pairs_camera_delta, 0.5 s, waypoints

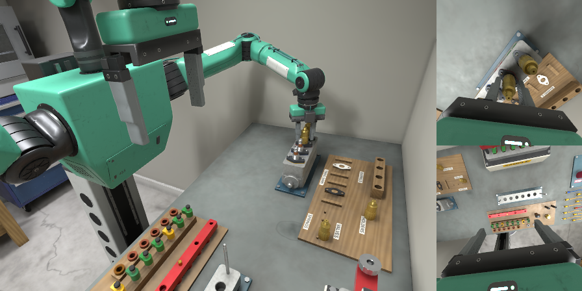R -61 -42 321, 9 86 50, -49 47 -73, 110. L 318 -32 902, 10 86 50, 99 -6 -8, 37. Base. Camera 592, -9 -86 -50

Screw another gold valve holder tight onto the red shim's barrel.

R: position x=+0 y=+0 z=+0 rotation rx=+0.0 ry=+0.0 rz=-0.1 | L: position x=-1 y=+1 z=+1 rotation rx=-1.3 ry=-9.5 rz=-5.8 grip=-18 | base forward=+0 left=+0 turn_left=+0.0
